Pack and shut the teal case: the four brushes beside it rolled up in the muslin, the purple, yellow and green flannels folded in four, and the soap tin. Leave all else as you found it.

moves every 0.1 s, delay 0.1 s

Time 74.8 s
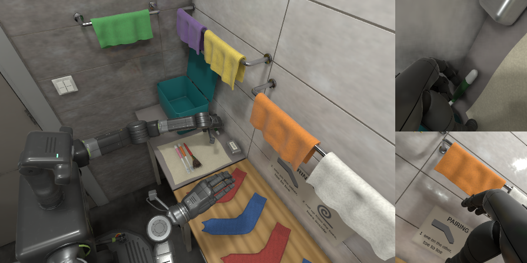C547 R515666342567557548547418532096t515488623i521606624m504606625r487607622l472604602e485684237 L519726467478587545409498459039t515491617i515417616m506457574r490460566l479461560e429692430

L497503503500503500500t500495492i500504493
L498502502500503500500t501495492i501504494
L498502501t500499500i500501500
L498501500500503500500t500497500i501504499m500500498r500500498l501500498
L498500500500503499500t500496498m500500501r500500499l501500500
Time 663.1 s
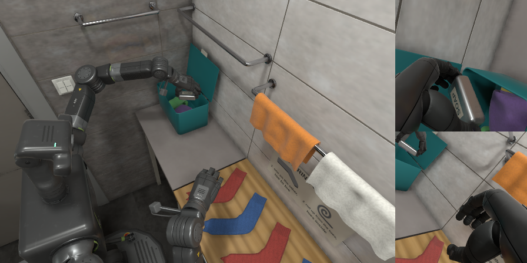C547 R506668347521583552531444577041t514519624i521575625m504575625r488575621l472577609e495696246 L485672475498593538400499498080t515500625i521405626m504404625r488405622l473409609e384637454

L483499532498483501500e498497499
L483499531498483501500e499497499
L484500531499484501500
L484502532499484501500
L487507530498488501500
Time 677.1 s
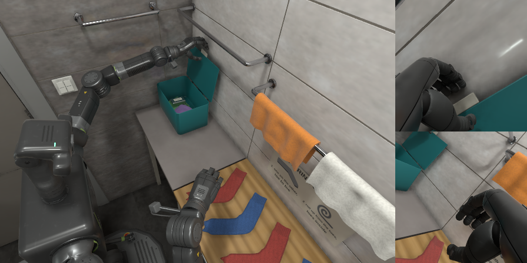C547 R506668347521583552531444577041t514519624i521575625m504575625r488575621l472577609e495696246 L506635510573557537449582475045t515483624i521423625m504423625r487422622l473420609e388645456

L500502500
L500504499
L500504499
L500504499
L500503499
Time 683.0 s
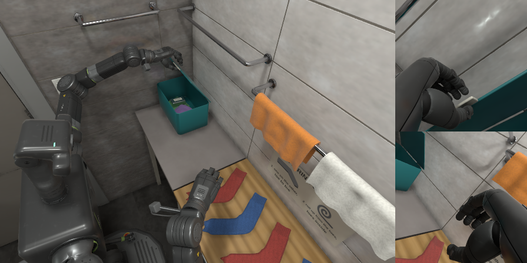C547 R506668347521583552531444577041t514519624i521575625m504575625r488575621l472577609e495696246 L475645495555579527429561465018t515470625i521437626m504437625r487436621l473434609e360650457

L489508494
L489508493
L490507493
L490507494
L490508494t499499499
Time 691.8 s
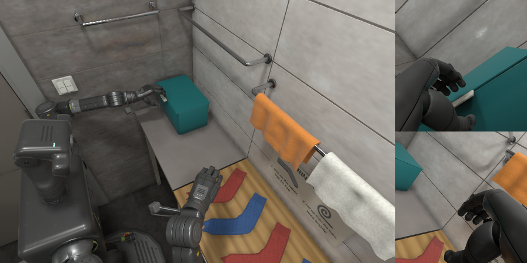C547 R505667347521583552531444577061t515509624i521585625m504585625r487585621l472587609e495696246 L451685480563571530436570469049t515485624i521421625m504421625r487420622l472418609e328677444

Rt500495500i500505500m500505500r500505500l500505499 L496493487500502501500t500507500i500494500m500494500r500494500l501497500
Rt500498500i500502500m500502500r500502500l500502500 L496494487499502501500t500502500i500499500m500498500r500499500l500499500
Rt500494500i500505500m500505500r500505500l500504499 L496493487499502501500t500507500i500493500m500494500r500494500l500493500
Rt500497500i500502500m500502500r500502500l500502499 L497493487500502501500t500502500i500498500m500498500r500498500l500497500
Rt500495500i500505500m500505500r500505500l500504498 L497493487500502501500t500507500i500493500m500494500r500493500l500495499
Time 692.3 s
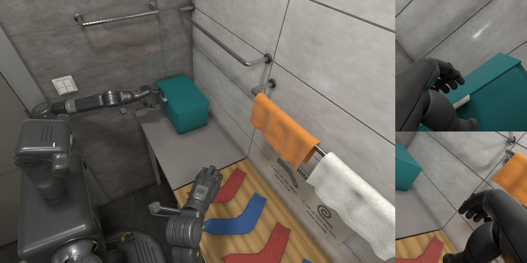C547 R505667347521583552531444577073t515503624i521591625m504591625r487591621l472592608e495696246 L448682474563573528434569471063t515492624i521414625m504414625r487414622l472411609e325676442

Rt500498500i500502500m500502500r500502500l500503499 L497493486500502501500t500502500i500499500m500498500r500498500l500499500
Rt500495500i500505500m500505500r500505500l499506497 L497492485499503501500t500507500i500494500m500493500r500493500l500496499
Rt500497500i500502500m500502500r500502500 L498489483499504501500t500502500i500498500m500498500r500498500l500498500
Rt500495500i500505500m500505500r500505500l500506498 L500487480500505501500t500507500i500493500m500493500r501493500l500494498e498500499
Rt500498500i500503500m500503500r500503500l500505498 L501486478500505501500t500502500i500498500m500498500r501498500l500497499e500501500
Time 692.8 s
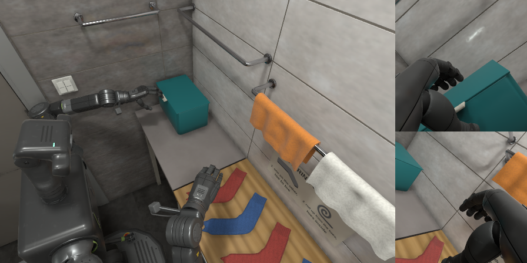C547 R505667347521583552531444577084t515497624i521596625m504596625r487596622l472595607e495696246 L447678466563574523431568475075t515498624i521408625m504408625r487407622l472406608e324676441

Rt500496500i500505500m500505500r500505500l500506497 L501485478500505502500t500507500i500493500m500493500r500493500l500494497e503500502
Ri500502500r500503500l500503499 L502485477499505502500t500502500i500498500m500498500r500498500l500498499
Rt500495500i500504500m501505500r500504500l500503498 L502486477499506502500t501507500i500493500m500493500r500493500l499494497
Ri500502500m501503500l500502499 L502485477500506501500t501503500i500498500m500497500r500497500l499496498
Rt500496499i500504499m500504500r500504500l500503498 L501485478500505501500t500507499i500494499m500493500r500493500l499493497
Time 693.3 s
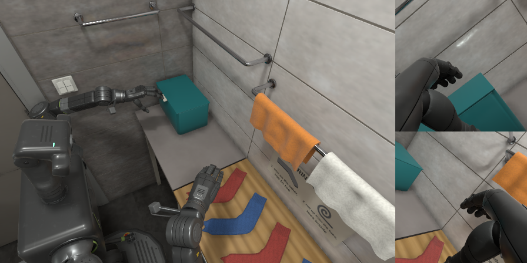C547 R505668346521583552531444577096t515490624i521603625m504603625r487603622l472602604e495696246 L448671455563576517427565481092t515507624i521399625m504400625r488399622l473402606e325675442

Rt500499500 L501485478499505501500t500502500i500498500m500497500r500497500l500496498
Rt500498499i500502499m500503500r500503500l500502499 L501487481499505501500t500505499i500495499m500495500r500495499l500495497
L501491487
L501495493500502501500r500498500
hold
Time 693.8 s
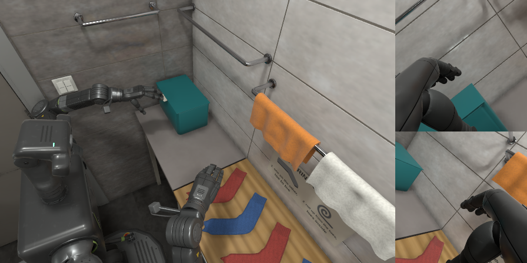C547 R505667346521583552531444577096t515488623i521602626m504606625r487607622l472604602e495696246 L448666447563577513425564485096t515512623i521396625m504394625r488393621l473398604e327674444

L500499499500500500500
hold
hold
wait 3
R501500499 L502499500
hold
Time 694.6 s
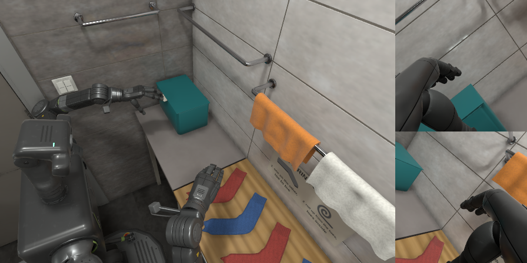C547 R505668346521583552531444577096t515488623i521602626m504606625r487607622l472604602e495696246 L448666447563577513425564485096t515512623i521396625m504394625r488393622l473398604e327674444

hold
hold
hold
hold
hold
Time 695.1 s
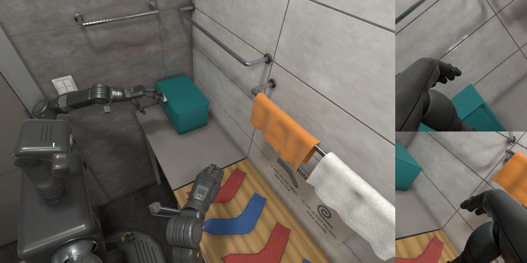C547 R506668346521583552531444577096t515488623i521602626m504606625r487607622l472604602e495696246 L448666447563577513425564485096t515512623i521396625m504394625r488393622l473398604e327674444

hold
hold
hold
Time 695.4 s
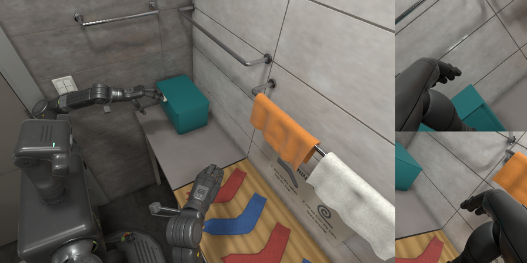C547 R506668346521583552531444577096t515488623i521602626m504606625r487607622l472604602e495696246 L448666447563577513425564485096t515512623i521396625m504394625r488393622l473398604e327674444

hold
hold
hold
hold
hold
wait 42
done
